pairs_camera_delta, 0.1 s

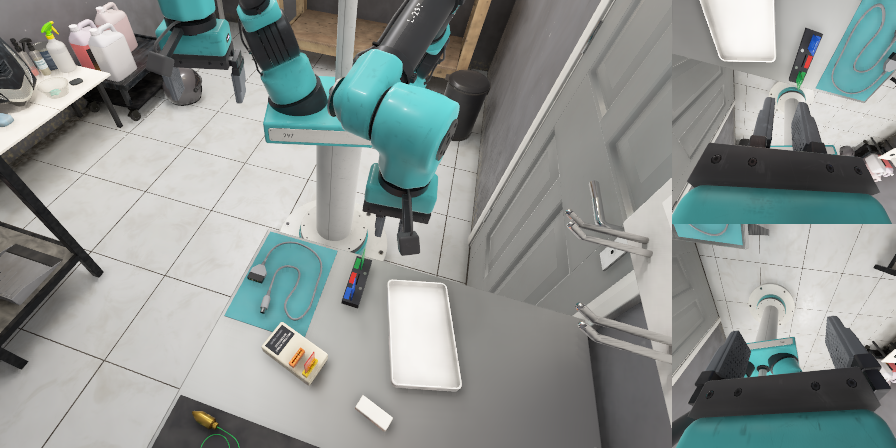R -213 -225 602, -4 62 78, -100 -4 -3, 94. L 88 3 572, -4 61 79, -97 -20 11, 24. Camera 615, 4 -62 -78

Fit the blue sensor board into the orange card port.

R: position x=+0 y=+0 z=+0 | L: position x=-33 y=+43 z=+11 rotation rx=-0.6 ry=+1.4 rz=+2.0
